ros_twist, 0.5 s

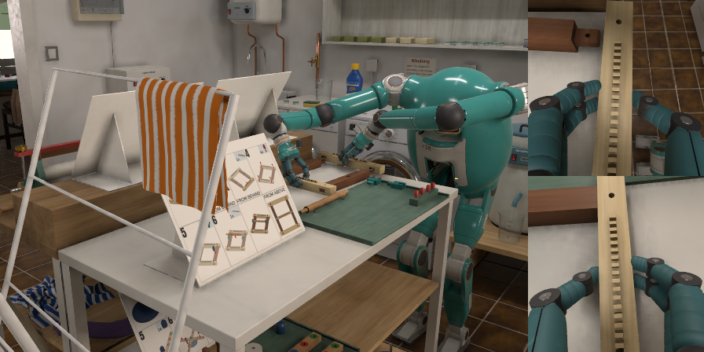R 625 -284 24, 2 60 -80, 100 -3 0, 29, tips 0 -24 145, 12 23 146, -12 23 146. L 298 -309 36, -1 -64 -77, -100 2 0, 29, tips 0 23 145, 12 -24 146, -12 -24 146. Base. Camera 2057 804 577, -72 -64 -29, -66 75 0

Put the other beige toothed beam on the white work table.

right_twist: {linear: {x: 0.000, y: 0.000, z: 0.000}, angular: {x: 0.00, y: 0.00, z: 0.00}}
right_gripper: {position: 0.015}
right_thumb: {thumb_x: 0.000, thumb_y: 0.000, thumb_z: 0.000}
right_index: {index_x: 0.000, index_y: 0.000, index_z: 0.000}
right_middle: {middle_x: 0.000, middle_y: 0.000, middle_z: 0.000}
left_twist: {linear: {x: 0.033, y: 0.004, z: -0.018}, angular: {x: 0.03, y: 0.02, z: 0.03}}
left_gripper: {position: 0.015}
left_thumb: {thumb_x: 0.000, thumb_y: 0.000, thumb_z: 0.000}
left_index: {index_x: 0.000, index_y: 0.000, index_z: 0.000}
left_middle: {middle_x: 0.000, middle_y: 0.000, middle_z: 0.000}
cmd_vel: {linear: {x: 0.000, y: 0.000}, angular: {z: 0.000}}
